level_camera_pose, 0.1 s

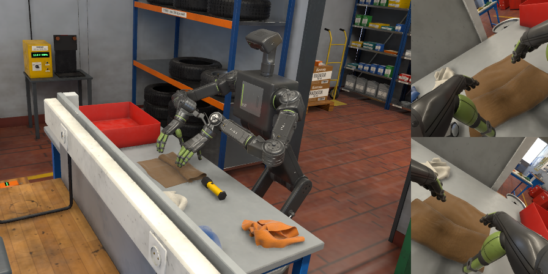R -100 751 1788, 9 99 -15, -83 -1 -56, 96, tips 18 -11 123, 21 105 124, 4 107 125, -13 107 122, -28 102 104. L -15 751 1667, -9 98 14, 83 0 55, 96, tips 15 12 123, 21 -106 124, 4 -106 125, -13 -107 122, -28 -105 102. Base. Camera 1670, 3 36 93, 100 -8 0
R475688697509599485417499444096t500500500i500500500m500500500r500500500l500500500 L496688667491598514583500555096t500500500i500500500m500500500r500500500l500500500 B500500500

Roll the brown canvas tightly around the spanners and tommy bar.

Rt498499499l500503498 Lt501500500m500499500r500499500
